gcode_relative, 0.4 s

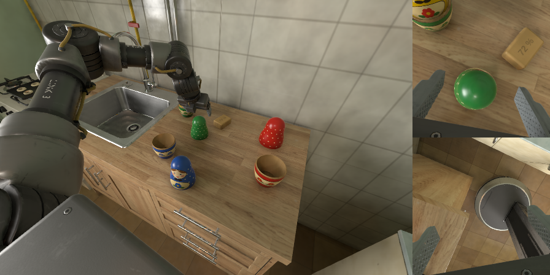R 355 -241 301, 0 0 -100, -78 -63 0, 110. L 644 394 133, 49 11 -87, 22 -97 0, 87. Base. Head 31 43. Camera 121 43 563, 63 38 -68, 51 -86 0

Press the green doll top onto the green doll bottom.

T2 G91 G1 X0.0 Y-0.3 Z-45.1
